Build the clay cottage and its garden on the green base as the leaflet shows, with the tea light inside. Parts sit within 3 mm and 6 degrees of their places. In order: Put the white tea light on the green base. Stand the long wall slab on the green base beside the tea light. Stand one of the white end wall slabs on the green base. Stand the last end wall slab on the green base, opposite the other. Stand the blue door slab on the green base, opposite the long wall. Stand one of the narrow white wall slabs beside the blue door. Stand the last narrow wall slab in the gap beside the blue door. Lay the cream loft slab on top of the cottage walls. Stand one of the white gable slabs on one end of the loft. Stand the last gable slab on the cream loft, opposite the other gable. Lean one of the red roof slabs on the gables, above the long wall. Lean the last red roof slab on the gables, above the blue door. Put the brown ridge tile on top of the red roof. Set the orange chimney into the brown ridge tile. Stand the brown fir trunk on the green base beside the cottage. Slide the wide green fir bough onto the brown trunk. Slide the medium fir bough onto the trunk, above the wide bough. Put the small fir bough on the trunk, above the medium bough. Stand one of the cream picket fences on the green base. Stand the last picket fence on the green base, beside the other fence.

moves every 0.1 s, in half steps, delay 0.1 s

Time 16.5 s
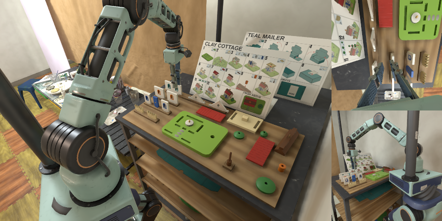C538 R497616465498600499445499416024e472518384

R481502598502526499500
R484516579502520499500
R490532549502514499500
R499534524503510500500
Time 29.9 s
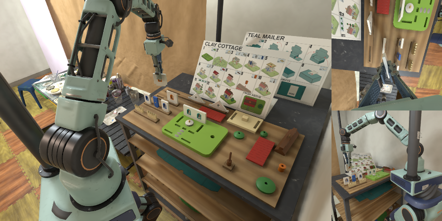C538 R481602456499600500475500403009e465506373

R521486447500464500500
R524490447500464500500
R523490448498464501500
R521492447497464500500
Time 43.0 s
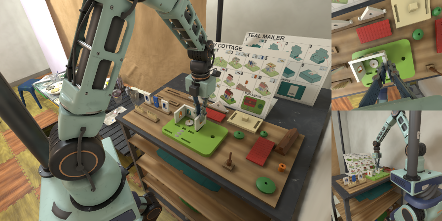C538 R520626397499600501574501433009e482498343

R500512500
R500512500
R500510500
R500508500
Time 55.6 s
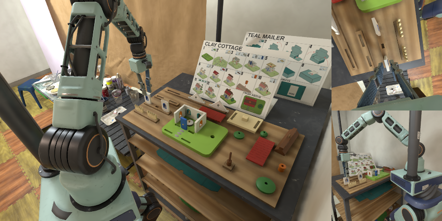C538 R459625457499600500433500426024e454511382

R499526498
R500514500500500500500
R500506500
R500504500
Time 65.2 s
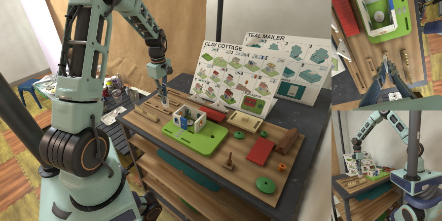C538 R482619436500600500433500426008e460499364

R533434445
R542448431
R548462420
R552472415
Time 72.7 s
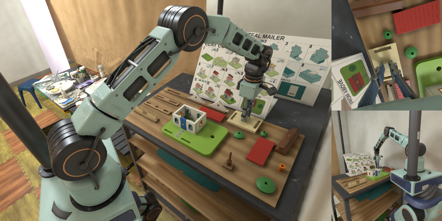C538 R571637404499600501433500426018e505528361

R490446500
R473426501
R452422500
R433430503
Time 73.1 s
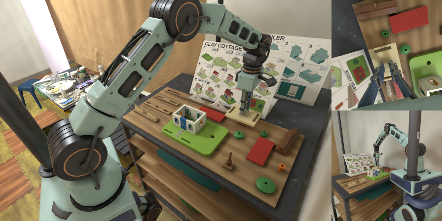C538 R565624405500600501433501426017e498518359

R417444502
R408458504
R406468504
R404476503
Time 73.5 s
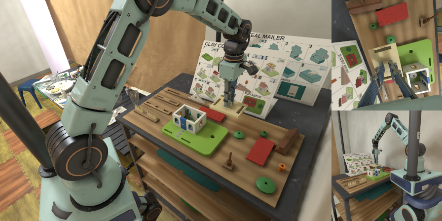C538 R546614405501600501433501426017e484505355

R400480503
R403480504
R401484505
R403492504
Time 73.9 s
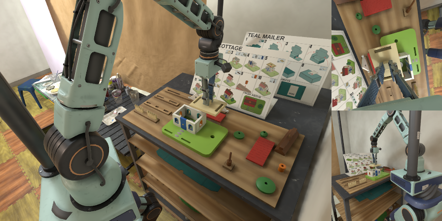C538 R522610406500600501433501426017e471496351

R407504503
R436520503
R466534502
R487526500
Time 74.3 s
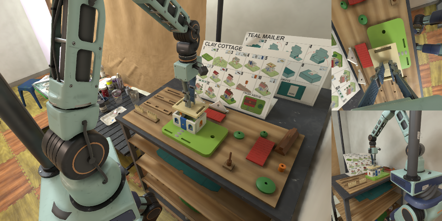C538 R509615406500600500433500426017e465493350

hold
hold
hold
hold
R502500499498498501500
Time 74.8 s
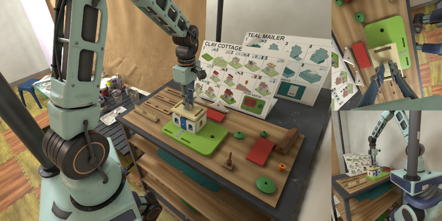C538 R509615406500600501433500426017e465493350

R502504499
R502506499
R500508500
R500508500
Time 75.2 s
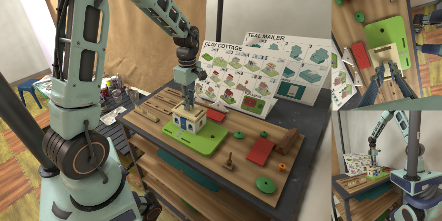C538 R510617406499600500434499425017e466494351

R500510500
R500510500
R500510500
hold
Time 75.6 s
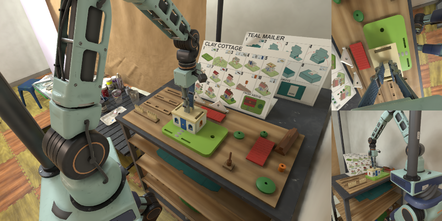C538 R510619406499600500434500425017e467495352

hold
hold
R500502500500500500514
hold
hold
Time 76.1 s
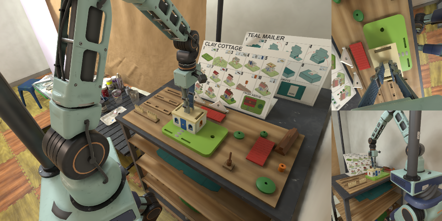C538 R510619406500600500434500425020e467495352

R500500500
R500496500
R500474500
R502452506
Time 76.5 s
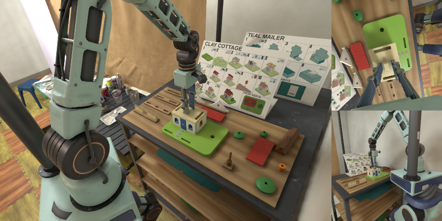C538 R510619406499600500434500425032e466494351

R508448529
R517458556498500501492
R524480578
R529498590500500500500
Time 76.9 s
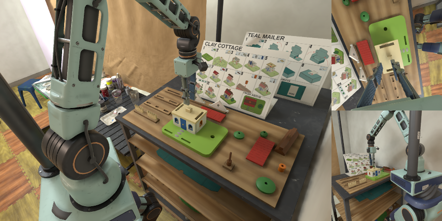C538 R512608414499600500434499425024e468496355

R530508594
R528510595e538552560
R528514593
R530524589
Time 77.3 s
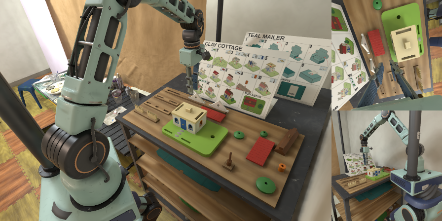C538 R519610438499600499434499425024e476508369

R526538580
R521550568
R514556543
R508554522
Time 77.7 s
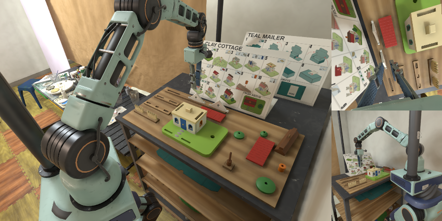C538 R524620452499600499434498425024e481523381

R503532507
hold
R500500500
hold
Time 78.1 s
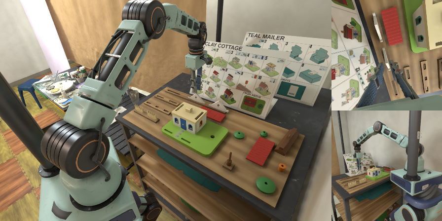C538 R524624453499600500434499425024e482525382

hold
R500520500500502500500
R500538500
R500548500
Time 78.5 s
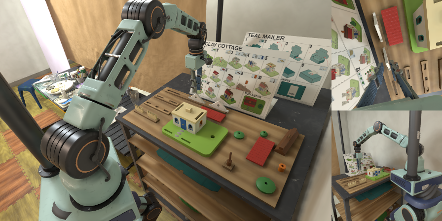C538 R524627453499600500433499426024e482527383

R500542500502500499500
R499530498
R500516500
R500506500
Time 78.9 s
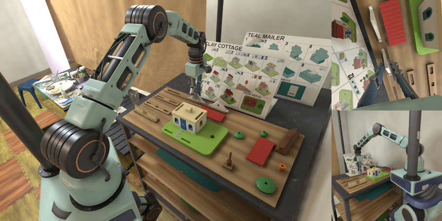C538 R524635453499600500433500426024e483529384

R500504500
hold
R500500500
R500498500500500500476
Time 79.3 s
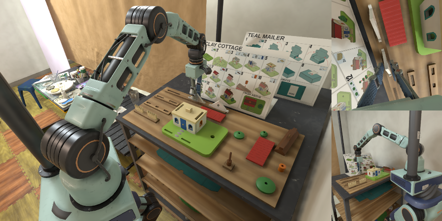C538 R524636453500600501433500426024e483529384

hold
R500500500
hold
hold
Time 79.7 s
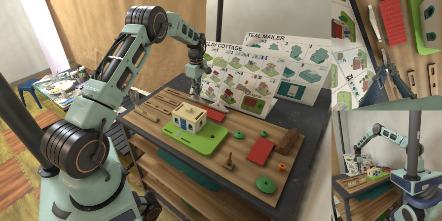C538 R524635453500600501433500426009e483529384

hold
R500496500
R500476500500498500500
R499452498500494500500
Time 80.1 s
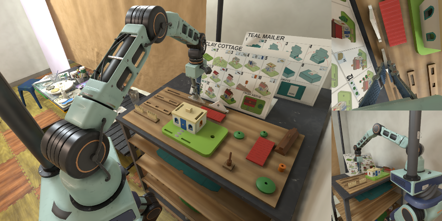C538 R524632453500600501434500425009e482528384

R496440495500482500500
R493444488500470500500
R488450482498464501500
R486456476498464501500
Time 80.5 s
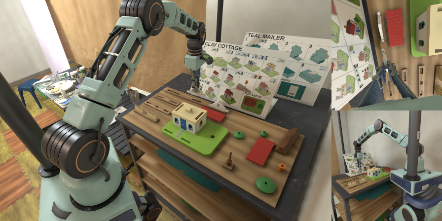C538 R522620450499600500452500412009e481521379

R483462473500464500500
R482468471500464500500
R481472469498464501500
R479474468498462501500
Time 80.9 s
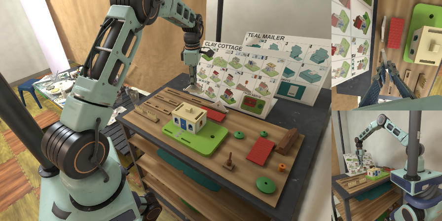C538 R518613443499600501478501402009e479512372

R478476466498462501500
R478478466498464501500
R478480466500464500500
R478482466500464500500
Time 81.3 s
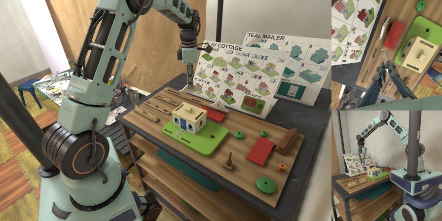C538 R514609437499600501503501400009e476505364

R478482466498464501500
R478482466497462500500
R478484464497462500500
R477484462500464500500
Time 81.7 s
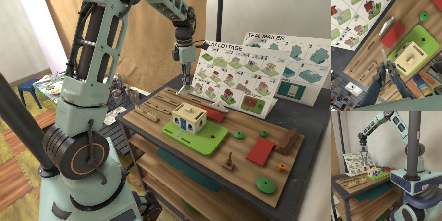C538 R508605428500600500534500406009e473499357

R476488460500464500500
R474490462498464501500
R475496463498466501500
R477504465498468501500
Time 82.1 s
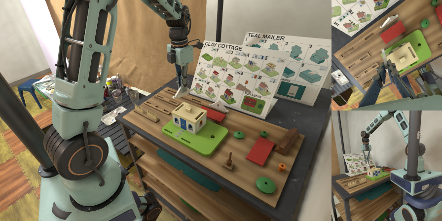C538 R503604420500600500558500418009e469494350

R479514468498470501500
R483524475498472501500
R490532485500478500500
R495536494500480500500
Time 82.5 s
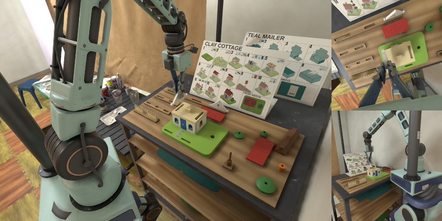C538 R500608415500600500571500430009e469493347

R497522497
R502508499
R502500499500500500500
R500500500
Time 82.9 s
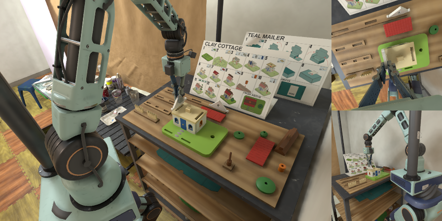C538 R500611415499600500575500434009e470494348

hold
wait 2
R500502500
R500504500
R501506502
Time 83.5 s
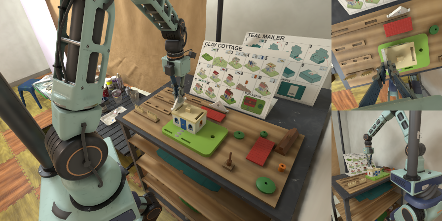C538 R500612415499600500575500434009e470494348

R501508502
R500510500
R500512500
R498512501
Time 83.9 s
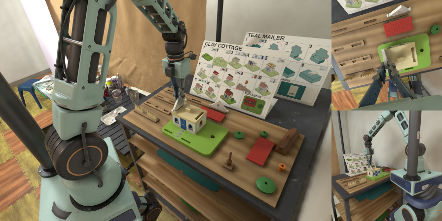C538 R500614415499600500575500434009e471495349

R498514501
R499510498
hold
hold
